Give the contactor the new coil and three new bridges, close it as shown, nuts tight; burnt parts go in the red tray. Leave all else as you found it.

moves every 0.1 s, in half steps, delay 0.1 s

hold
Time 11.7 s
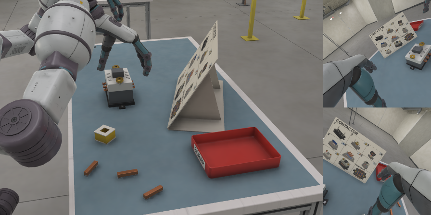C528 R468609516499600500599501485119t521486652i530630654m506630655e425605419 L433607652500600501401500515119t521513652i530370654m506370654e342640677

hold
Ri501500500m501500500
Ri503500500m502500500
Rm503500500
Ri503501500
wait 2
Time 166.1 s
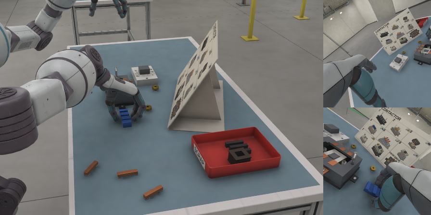C528 R465662534500600500597500523042t521527653i530589654m506590654e417593414 L435607668500600501401500515119t521514652i530370654m506370654e345640693

hold
hold
R500496500t500502500i500497500m500497500
R500492500t500504500i500496500m500495500
R500490500i500496500
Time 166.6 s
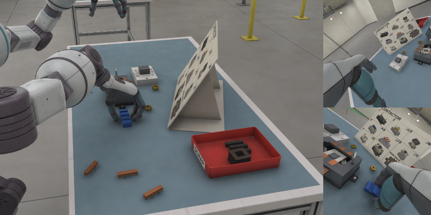C528 R465662534500600500597500523041t522527653i530589654m506589654e417593414 L435607668500600501401500515119t521514652i530370654m506370654e345640693

Rt500503500i500496500m500495500
Rt500503500i500496500m500495500
Ri500496500m500495500
Rt500503500i500496500m500499500
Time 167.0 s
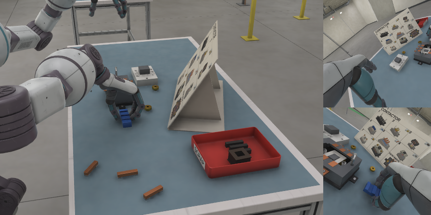C528 R465661534500600500597500523031t522532653i530583654m506583654e417592414 L435607668500600501401500515119t521514652i530370654m506370654e345640693

Rt500503500i500496500m500501500
Rt500499500i500501500m500499500
Rt500504499i500497499m500497499
Rt500510498i500494498m500495499
Rt501513497i500491498
Rm500496499
Rt501513497i500491498m500495498
R500490500
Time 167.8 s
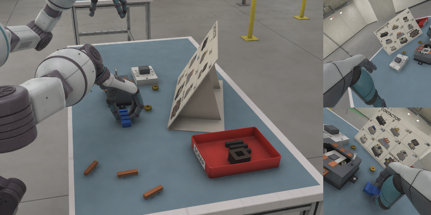C528 R465661534500600500597500523025t522534653i530580654m506580654e417592414 L435607668500600501401500515119t521514652i530370654m506370654e345640693

R500478500
R500454503i499492498
R498436507e496464501
R497416518e499448517
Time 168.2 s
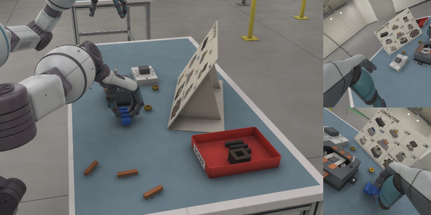C528 R465657534500600500597500523025t522534653i530579654m506579654e416590414 L435607668500600501401500515119t521514652i530370654m506370654e345640693

R493410532e503446526
R492410546e509448539
R488422554500502500500e513450549
R486440567e519458563
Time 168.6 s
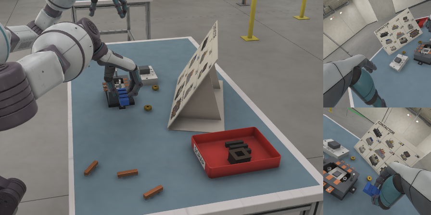C528 R464639540500600500597500523025t522534653i529580654m506579654e417580419 L435607668500600501401500515119t521514652i530370654m506370654e345640693

R483460579e523466574
R482480594e529476591
R480490600e528478599
R478498599500502500500
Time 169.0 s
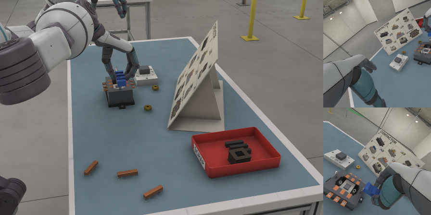C528 R461630555500600500597500522025t522534653i529580654m506579654e421573433 L435607668500600501401500515119t521514652i530370654m506370654e345640693

R482500591
R486510574
R488522557e513506557
R491538533e510512534
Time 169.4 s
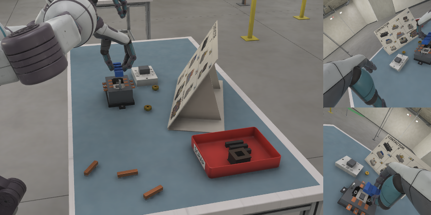C528 R457631574500600500598500521025t522534653i529579654m506579654e426572452 L435607668500600501401500515119t521514652i530370654m506370654e345640693

R496548517e508518516
R500550503
R500540500
R500524497
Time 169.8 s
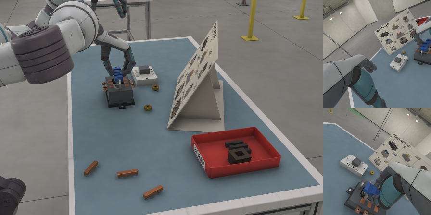C528 R456639579500600500598500521025t522534653i529580654m506579654e428575457 L435607668500600501401500515119t521514652i530370654m506370654e345640693

R500508500
R500500500
hold
hold
hold
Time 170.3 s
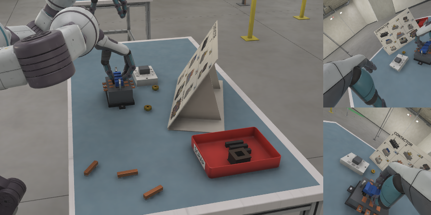C528 R456643578500600500598500522025t522534653i529580654m506579654e428577456 L435607668500600501401500515119t521514652i530370654m506370654e344640693

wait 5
R502500499500498506500
R503502497499496511500
R504506499497496515500
R504508499497498515500
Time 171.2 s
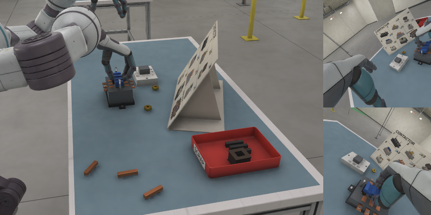C528 R456643578495600499597505523025t522534653i529579654m506579654e429578456 L435607668500600501401500515119t521514652i530370654m506370654e345640693

R503506500
R503504500
R504502502
R504502502
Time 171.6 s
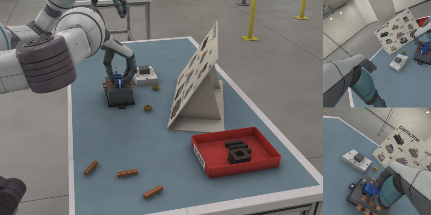C528 R457645578490599498597511524025t522534653i529580654m506579654e429580456 L435607668500600501401500515119t521514652i530370654m506370654e345640693

R503502500500500497500
R500504500500500494500
R497504500504500489500e496488495
R494504500504500486500t500514497m500497500
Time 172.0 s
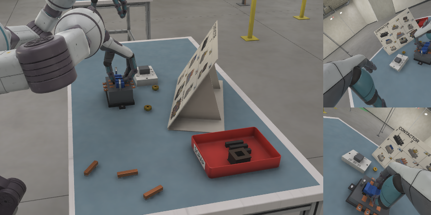C528 R457645578492600499597508524025t522534653i529579654m506579654e429580456 L435607668500600501401500515119t521514652i530370654m506370654e344640693

R495502497503500487500
R496500498501500492500
hold
hold
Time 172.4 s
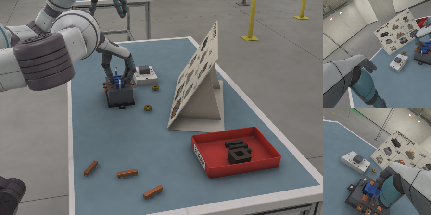C528 R456645578500600500597500524025t521534653i529579655m505580655e429578455 L435607668500600501401500515119t521514652i530370654m506370654e345640693

hold
R500498500
R500494500
R500490500
R500488500
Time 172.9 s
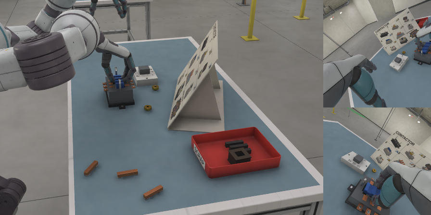C528 R456645578500600500597500524025t521534653i529579655m505580655e429578456 L435607668500600501401500515119t521514652i530370654m506370654e345640693

R500488500
R500490500
hold
hold
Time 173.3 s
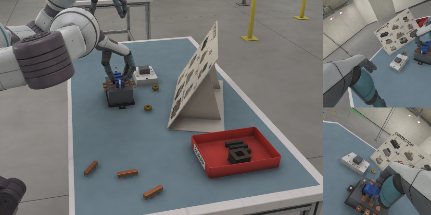C528 R456643578500600500597500524025t521535653i529579655m505580655e428577455 L435607668500600501401500515119t521514652i530370654m506370654e345640693

R500498500
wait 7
R501502502500502506500
R503504503499504511500
R503506503497502515500
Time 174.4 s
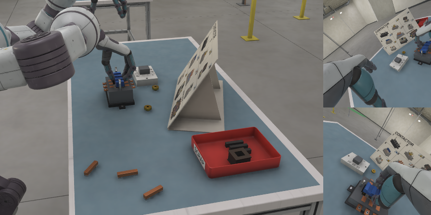C528 R456643578497600500597503523025t521535653i529579655m505580655e428577456 L435607668500600501401500515119t521514652i530370654m506370654e345640693

R504506502497500515500
R503506500
R503504500
R503502500t502513496m501495498
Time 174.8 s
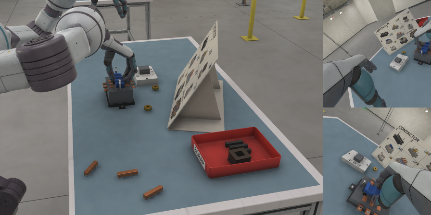C528 R457644578489599499597511522025t521535653i529579655m505580655e429580457 L435607668500600501401500515119t521514652i530370654m506370654e345640693

R504502502
R504502502500500497500
R500502500500500494500
R497504500503502487500
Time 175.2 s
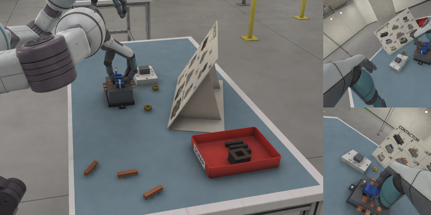C528 R457645579490600499597510522025t521533653i529579654m506579655e429580457 L435607668500600501401500515119t521514652i530370654m506370654e345640693

R494504500503500485500
R496502498503500487500e496488495
R496500498502500493500
hold
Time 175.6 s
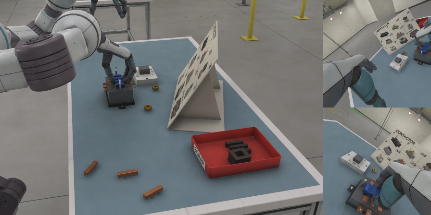C528 R456646579499600501597501522025t521534653i529579654m506579655e429579456 L435607668500600500401500515119t521514652i530370654m506370654e345640693

hold
hold
Rt501507499i500496499m500498500
R500500500t499500500i500499500m500499500
Rt500499500i500501500m500501500
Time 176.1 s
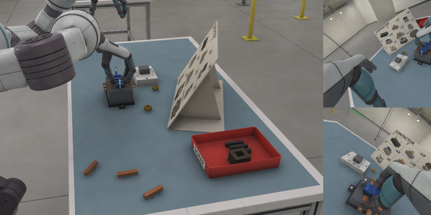C528 R456646578499600501597501522025t522534653i529579654m506579655e429579456 L435607668500600501401500515119t521514652i530370654m506370654e345640693

R500498500
R500484500t500499500i500502500m500502500
R500468500
R500450500t500495500i500506500m500506500
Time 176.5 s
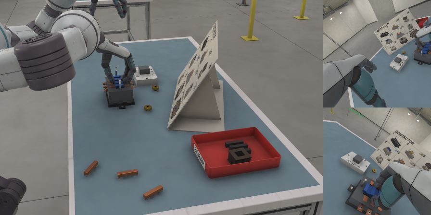C528 R456645578499600501597501522027t521533653i530580655m506580655e429578456 L435607668500600501401500515119t521514652i530370654m506370654e345640693

R500442500t500493500i500508500m500509500e490466501
R500448500t500495500
R500460500
R500480500
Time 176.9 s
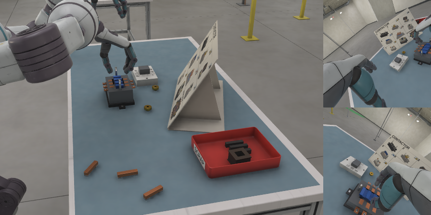C528 R456634578499600501598500522041t521527653i530588655m506589655e427573456 L435607668500600501401500515119t521514652i530370654m506370654e345640693

hold
hold
Ri500501500
Rt500496501i499506501m500495497
Rt500484502i497519502m500479484
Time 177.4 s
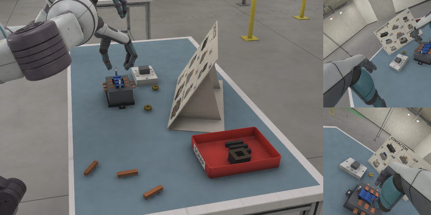C528 R456632578499600501597501522043t521526653i530589655m506590655e427572456 L435607668500600501401500515119t521514652i530370654m506370654e345640693

Rt500471501i494528501m501467462
Rt501468499i493533497m502471452
Rt501475497m502486461
Rm501497476
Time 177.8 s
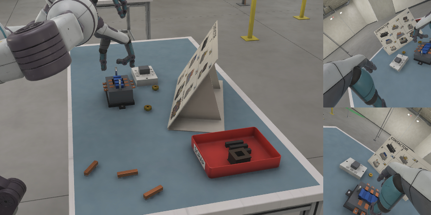C528 R456632578499600501598501522068t521499655i524618656m507557618e427572456 L435607668500600501401500515119t521514652i530370654m506370654e345640693

hold
Rm500500494
Rt500501500i500498500
R500496494t500505501i500495501
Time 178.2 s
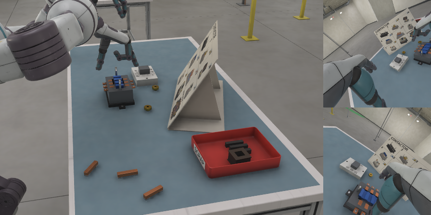C528 R456632578499600501597501522084t522487652i522628653m508554594e427572456 L435607668500600501401500515119t521514652i530370654m506370654e345640693

R501492483t500508501i500492501
R505492462t500510501i500493500
R508496441t500510500i500494498
R512500417t500511500i500496498e480500417
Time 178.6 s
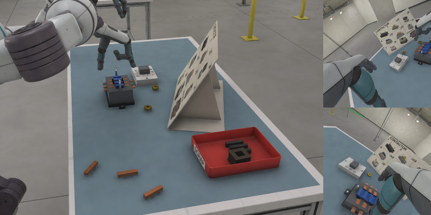C528 R457631575499600501597501522070t522495653i522617656m508554593e426571452 L435607668500600500401500515119t521514652i530370654m506370654e345640693

R513500400t499511500i499495499
R513498390499498498500t499511500i499493500
R514500389t500510500i500490500e464514395
R514502389t500503500i500495500e458512397
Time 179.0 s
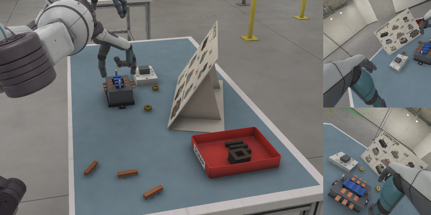C528 R459630556500600501597500523053t521508653i521609655m508554593e421573434 L435607668500600500401500515119t521514652i530370654m506370654e345640693

R515506391t500503500i500495500e455516399
R515512391t500501500e452522402
R515516391t500506500i500493500m500500498e450526409
R515518391t500501500i500499500m501500500e447530412
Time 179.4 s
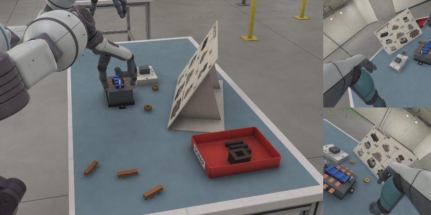C528 R462631534500600501597499523044t521513653i521602655m508554593e412576413 L435607668500600500401500515119t521514652i530370654m506370654e344640693

R514520392m500500501e442526415
R514520392500498500500t500499500m500500501e437528415
R514522392e435528422
R514522392e434530427
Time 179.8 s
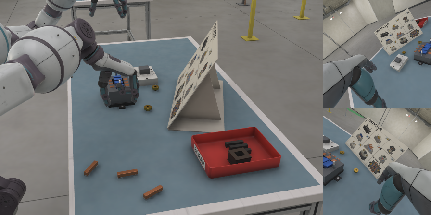C528 R465635512500600501597500524042t521515653i521600655m509554593e401582395 L435607668500600500401500515119t521514652i530370654m506370654e345640693

R515522391498500501500e434528433
R517520392e430524436
R514522392
R514522392
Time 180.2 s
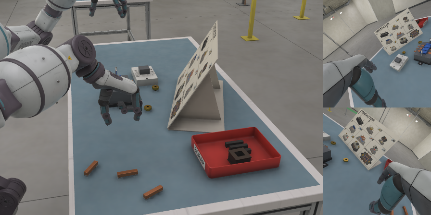C528 R468640490500600500597500524042t521515653i521601655m508554593e387588381 L435607668500600500401500515119t521514652i530370654m506370654e345640693

R515520393
R515520399e438518458
R512518412500498500500
R509518433
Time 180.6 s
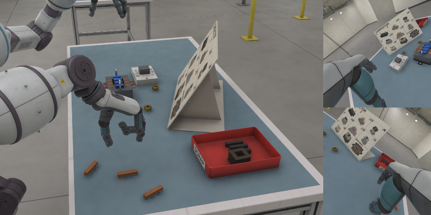C528 R471644468500600501597500524042t521515653i521601655m508554593e373594371 L435607668500600500401500515119t521514652i530370654m506370654e345640693

R507518455
R504526476
R501528492
R500520500
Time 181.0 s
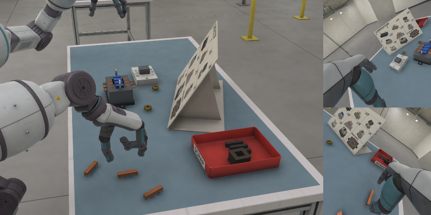C528 R472648457500600501597500525042t521515653i521601655m508554593e367597367 L435607668500600500401500515119t521514652i530370654m506370654e345640693

hold
R500500500
hold
hold
R500518500
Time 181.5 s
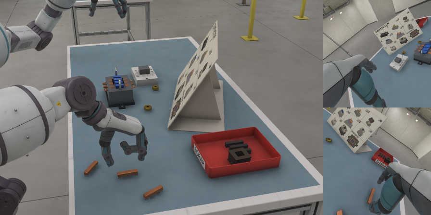C528 R472651457500600500597500525042t521515653i521601655m508554593e367598367 L435607668500600501401500515119t521514652i530370654m506370654e345640693

R500536500e499506498
R500550500500498500500
R501546502
R498540501
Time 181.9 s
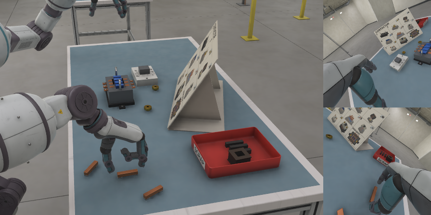C528 R472658457500600500597500526042t521515653i521601655m508554593e367599367 L435607668500600501401500515119t521514652i530370654m506370654e345640693

R498526501
R500512500
hold
hold
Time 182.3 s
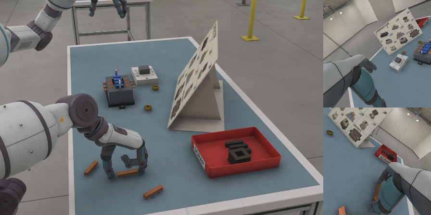C528 R472662457500600500597500526042t521515653i521601655m508554593e367602366 L435607668500600501401500515119t521514652i530370654m506370654e345640693

hold
R500502500t500504500i500497500
R500500500t500505500i500495500
hold
Rt500505500i500495500
R500500500t500504500i500495500
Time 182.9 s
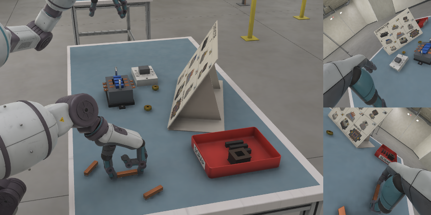C528 R472662457500600500597500526036t521519653i521597655m508554593e367602366 L435607668500600501401500515119t521514652i530370654m506370654e345640693

Rt500504500i500499500
Ri501495499m500500499
Rt501509499i501490499m500500496
Rt501514498i502485498
Rm500500496
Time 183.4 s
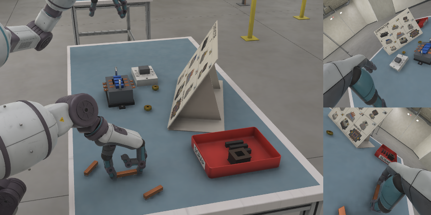C528 R472662457500600500597500526033t521520653i521594654m509554590e367602366 L435607668500600501401500515119t521514652i530370654m506370654e345640693

Rt501515498i502485498m500500496
R500498500m500500496
R500490500m500500496
R500478500t501515498m500500496
